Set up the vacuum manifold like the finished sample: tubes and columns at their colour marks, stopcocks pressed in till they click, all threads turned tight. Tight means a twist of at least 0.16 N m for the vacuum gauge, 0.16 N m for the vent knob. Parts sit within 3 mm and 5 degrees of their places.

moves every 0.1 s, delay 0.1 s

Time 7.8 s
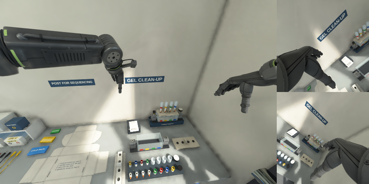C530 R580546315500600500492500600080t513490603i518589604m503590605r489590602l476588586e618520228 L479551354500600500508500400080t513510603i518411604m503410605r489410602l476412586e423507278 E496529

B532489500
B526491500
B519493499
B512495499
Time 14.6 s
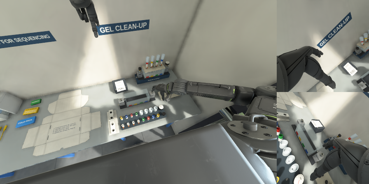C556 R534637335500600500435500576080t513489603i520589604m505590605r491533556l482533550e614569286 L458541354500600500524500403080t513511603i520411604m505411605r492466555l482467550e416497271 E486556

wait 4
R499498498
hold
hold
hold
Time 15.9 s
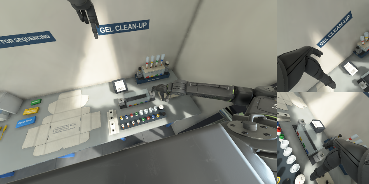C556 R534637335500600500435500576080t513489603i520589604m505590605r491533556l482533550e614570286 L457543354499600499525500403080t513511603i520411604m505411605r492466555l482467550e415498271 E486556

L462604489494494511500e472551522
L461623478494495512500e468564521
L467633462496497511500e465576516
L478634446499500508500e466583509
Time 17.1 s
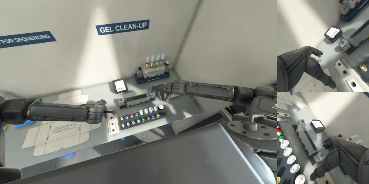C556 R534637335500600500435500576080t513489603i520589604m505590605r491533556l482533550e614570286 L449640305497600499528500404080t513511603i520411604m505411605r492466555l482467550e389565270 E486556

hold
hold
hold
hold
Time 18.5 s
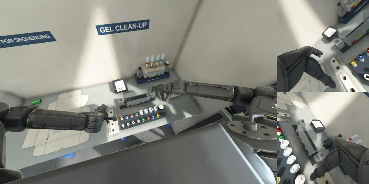C556 R534637335500600500435500576080t513489603i520589604m505590605r491533556l482533550e614570286 L450641301500600500528500404080t513511603i520411604m505411605r492466555l482467550e388566269 E486556

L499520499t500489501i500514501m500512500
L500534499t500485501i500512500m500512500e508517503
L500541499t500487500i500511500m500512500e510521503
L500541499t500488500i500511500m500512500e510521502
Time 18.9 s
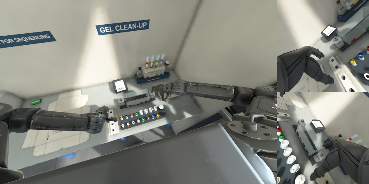C556 R534637335500600500435500576080t513489603i520589604m505590605r491533556l482533550e614570286 L450646302500600500528500404064t513500605i520425605m505421605r492466555l482467550e389569269 E486556

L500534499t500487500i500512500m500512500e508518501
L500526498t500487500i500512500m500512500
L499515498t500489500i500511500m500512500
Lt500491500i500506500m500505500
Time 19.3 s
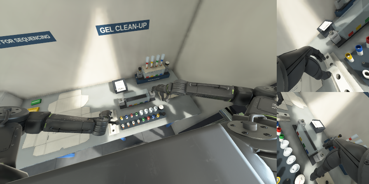C556 R534637335500600500435500576080t513489603i520589604m505590605r491533556l482533550e614570286 L450660301500600500528500404031t513483605i520440606m505438605r492466555l482467550e393577270 E486556

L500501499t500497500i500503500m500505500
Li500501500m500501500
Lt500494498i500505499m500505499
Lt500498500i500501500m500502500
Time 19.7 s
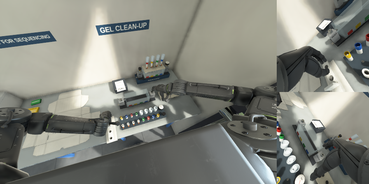C556 R534637335500600500435500576080t513489603i520589604m505590605r491533556l482533550e614570286 L450661301500600500528500404019t513477604i520446605m505444605r492466555l482467550e393577270 E486556

L497493500500502500500t500493499i500503499m500504499
L491482502500504500500t500502501i500498500m500500501
L482470504500509500500
L471461507500514499500m500499500e465465467
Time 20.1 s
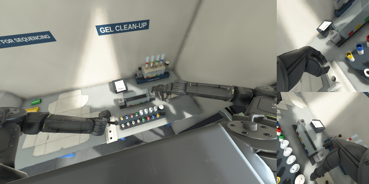C556 R534637335500600500435500576080t513489603i520589604m505590605r491533556l482533550e614570286 L449658302500600500525500403014t513474604i520447605m505446605r492466555l482467550e391575269 E486556

L464457509500518499500e461464453
L462457510501520499500e463464447
L465462509501518500500e473470453
L472470507501514500500e482479462
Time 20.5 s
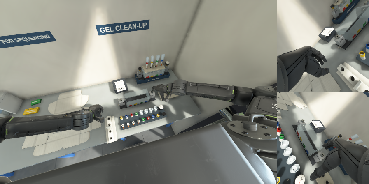C556 R534637335500600500435500576080t513489603i520589604m505590605r491533556l482533550e614570286 L437643305501600500504500400018t513476605i520446605m505446605r492466555l482467550e380563256 E486556

L481481505500509500500
L490490503
hold
hold
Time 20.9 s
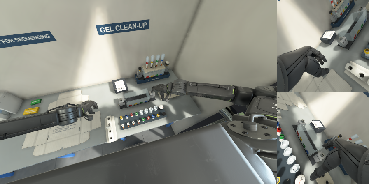C556 R534637335500600500435500576080t513489603i520589604m505590605r491533556l482533550e614570286 L431637308501600500494500400018t513476605i520446605m505446605r492466555l482467550e375557245 E486556

hold
hold
B501497505
B505490519
B510480537
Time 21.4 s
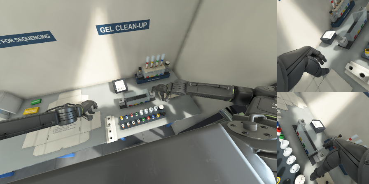C556 R534637335500600500435500576080t513489603i520589604m505590605r491533556l482533550e614570286 L431637308501600500494500400018t513476605i520446605m505446605r492466555l482467550e375557245 E486556

L502500501 B514473551
B516470556
B515473551
B510480537
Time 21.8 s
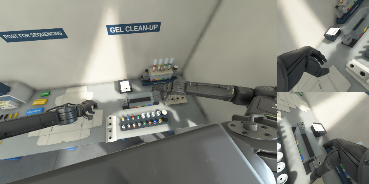C556 R534637336500600500435500576080t513489603i520589604m505590605r491533556l482533550e614570286 L431637308501600500494500400018t513476605i520446605m505446605r492466555l482467550e375557246 E486556

B505490518
hold
hold
hold
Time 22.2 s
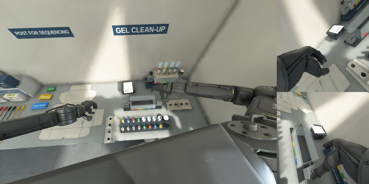C556 R534637335500600500435500576080t513489603i520589604m505590605r491533556l482533550e614570286 L430637307501600500494500400018t513476605i520446605m505446605r492466555l482467550e374557244 E486556

hold
hold
hold
hold
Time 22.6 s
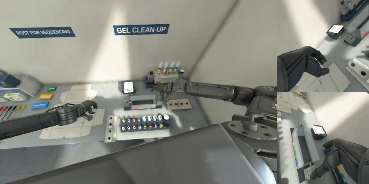C556 R534637335500600500435500576080t513489603i520589604m505590605r491533556l482533550e614570286 L431637307500600500494500400018t513476605i520446605m505446605r492466555l482467550e374557245 E486556

hold
hold
Le499505496
Le499514490
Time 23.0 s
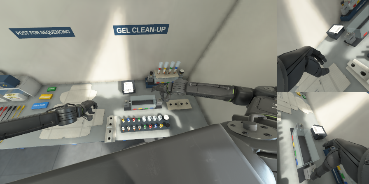C556 R534637335500600500435500576080t513489603i520589604m505590605r491533556l482533550e614570286 L431637307501600500494500400018t513476605i520446605m505446605r492466555l482467550e375557245 E486556

Le499518487
Le500521485
Le501521486
Le501521485
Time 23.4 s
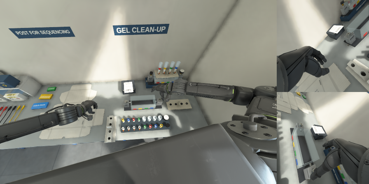C556 R534637335500600500435500576080t513489603i520589604m505590605r491533556l482533550e614570286 L431637307501600500494500400018t513476605i520446605m505446605r492466555l482467550e374564240 E486556

hold
hold
hold
hold
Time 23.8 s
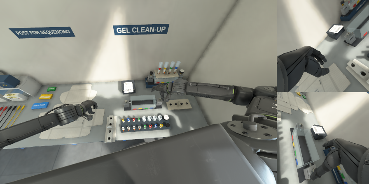C556 R534637335500600500435500576080t513489603i520589604m505590605r491533556l482533550e614570286 L431637307501600500494500400018t513476605i520446605m505446605r492466555l482467550e375567238 E486556

L505501494500499500500
L511504488500498500500
L519515481500496500500
L524527475500495500500
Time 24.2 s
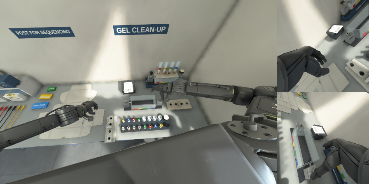C556 R534637335500600500435500576080t513489603i520589604m505590605r491533556l482533550e614570286 L433638305500600500495500400018t513476605i520446605m505446605r492466555l482467550e375569238 E486556

L528536472501494500500
L529539470501494500500
L528538471500494500500
L525535474500494500500
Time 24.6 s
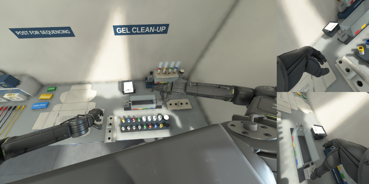C556 R534637335500600500435500576080t513489603i520589604m505590605r491533556l482533550e614570286 L442650296500600500502500400018t513476605i520446605m505446605r492466555l482467550e380581239 E486556

L520529479
L514523485500497500500
L508514491
hold
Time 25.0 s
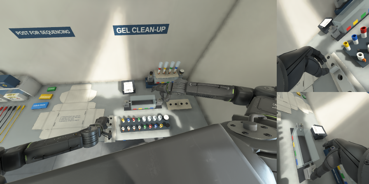C556 R534637335500600500435500576080t513489603i520589604m505590605r491533556l482533550e614570286 L448659290500600500507500400018t513476605i520446605m505446605r492466555l482467550e383588240 E486556

L501501498
hold
hold
L500507499t500494500i500504500m500504500
L500515499500500501500
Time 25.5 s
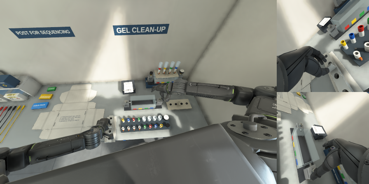C556 R534637335500600500435500576080t513489603i520589604m505590605r491533556l482533550e614570286 L449661289500600500507500400018t513476605i520446605m505446605r492466555l482467550e384590240 E486556

L500519498t500494500i500504500m500504500
L500518498t500494500i500505500m500505500
L500512499t500495500
Lt500495500i500505500m500505500
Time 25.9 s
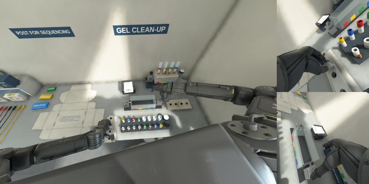C556 R534637335500600500435500576080t513489603i520589604m505590605r491533556l482533550e614570286 L449667289499600500507500400005t513469605i520451605m505451605r492466555l482467550e386592240 E486556

Lt500498499i500501500m500501500
Lt501492497i499503499m500502499r500500499
Lt501487495i499504498m499504498r500500498l500500498
L499498499t501485494i499506497m499506497r500500497l501500498
L499485499
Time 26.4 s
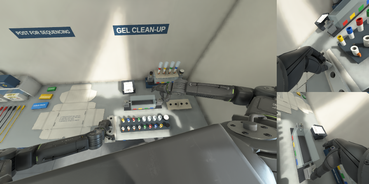C556 R534637335500600500435500576080t513489603i520589604m505590605r491533556l482533550e614570286 L449668289499600500507500400002t513467605i520453605m505452605r492466555l482467549e386593240 E486556

L500470499i499507498m500507497r500500498l501499498e491487501
L501453499r500500498e488481501
L501443500500501500500r500500498l500500498e487477502
L504443502498506500500e488476506
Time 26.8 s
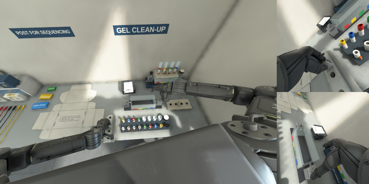C556 R534637335500600500435500576080t513489603i520589604m505590605r491533556l482533550e614570286 L449659289499600500508500400001t513466604i520452606m505452605r492466552l482466547e384589240 E486556

L508450506497511500500i498507497r500500498l500500498e491477512
L515462511495516501500
L521472516494519502500
L526482520493521502500t502487495r500499498l500499498
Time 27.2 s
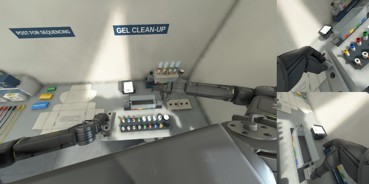C556 R534637335500600500435500576080t513489603i520589604m505590605r491533556l482533550e614570286 L452641292499600496494496400001t513467604i520453605m506453605r492467549l482466545e382581246 E486556

L529489523493522502500
L531495524494522502500
L532497524495522503500
L532498524497522503500
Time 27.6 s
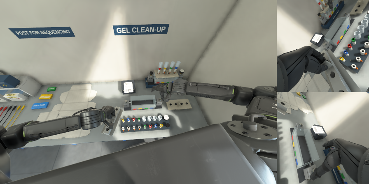C556 R534637335500600500435500576080t513489603i520589604m505590605r491533556l482533550e614570286 L462638299494599489469487406001t513467604i519453605m506453605r492466548l482465543e387580259 E486556

L532498524498523502500r500499499e523493538
L531498524499523502500
L531498524500523501500
L531497524501522500500
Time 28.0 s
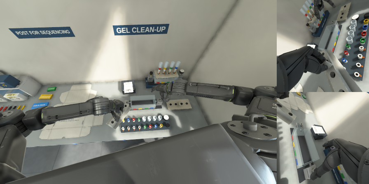C556 R534637335500600500435500576080t513489603i520589604m505590605r491533556l482533550e614570286 L472638307488599488448483416001t513467604i519453605m506453605r492465547l482465543e393579269 E486556

L531497523502522499500
L531498523503522498500
L530498523504523498500
L529498522505522496500
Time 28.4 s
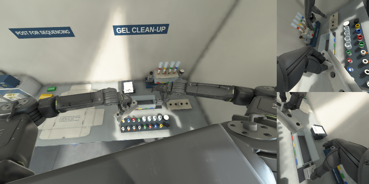C556 R534637335500600500435500576080t513489603i520589604m505590605r491533556l482533550e614570286 L482637315485599493427484433001t513467604i519453605m506453605r492465547l482465543e402577278 E486556

L528498522505522495500
L528498521505521494500e520493516
L527498521505521493500
L526498521505521493500
